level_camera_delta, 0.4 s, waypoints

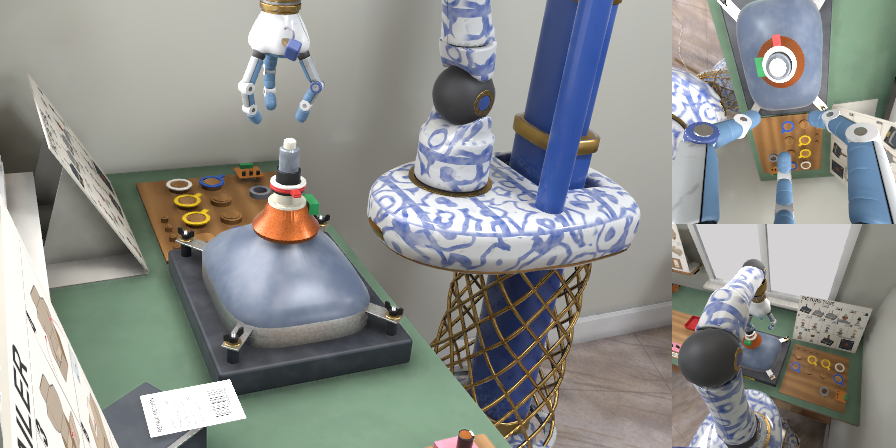R -61 391 1129, 1 100 -1, -97 1 25, 61, tips 0 -39 147, 33 20 147, -33 20 147. Base. Camera 711, 4 46 89, 100 -8 0

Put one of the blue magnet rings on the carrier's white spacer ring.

R467614586500494500499t500500500i500501500m500500500
